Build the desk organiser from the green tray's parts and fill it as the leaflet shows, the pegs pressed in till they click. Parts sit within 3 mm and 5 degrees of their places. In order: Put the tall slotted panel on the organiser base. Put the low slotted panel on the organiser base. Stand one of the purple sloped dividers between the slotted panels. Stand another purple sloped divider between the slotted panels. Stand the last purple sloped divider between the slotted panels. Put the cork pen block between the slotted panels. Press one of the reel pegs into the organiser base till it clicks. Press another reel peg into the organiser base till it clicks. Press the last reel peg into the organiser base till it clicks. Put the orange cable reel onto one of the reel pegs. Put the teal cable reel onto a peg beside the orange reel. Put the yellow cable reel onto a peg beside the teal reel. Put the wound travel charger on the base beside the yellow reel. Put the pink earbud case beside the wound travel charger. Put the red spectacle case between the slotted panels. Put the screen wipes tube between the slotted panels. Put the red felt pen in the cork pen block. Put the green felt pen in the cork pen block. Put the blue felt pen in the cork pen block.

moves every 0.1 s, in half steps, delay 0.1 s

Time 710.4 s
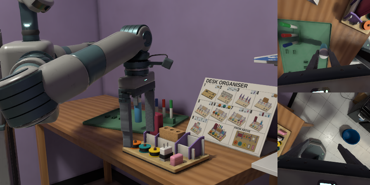C510 R497573473500600500457500410128e443529412 L492595676500600500468500405037e427531732

L545396415500478500500
L551408402500474500500e602442442
L555418395500470500500
L559430388500468500500
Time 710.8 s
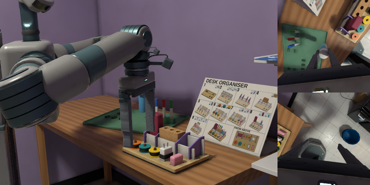C510 R497573473500600500457500410128e443529412 L499580663500600500479500402037e440523726

L562440385500464500500
L565448381500462500500
L566456379498460499500
L567462376498458499500
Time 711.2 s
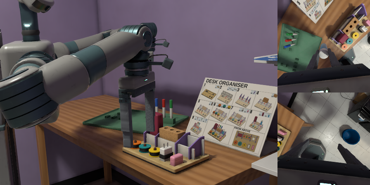C510 R497573473500600500457500410128e443529412 L509571645499600501498501400037e456515713

L567468376499458498500e590464395
L567472376499456498500
L567474376501456498500
L567478376501456498500
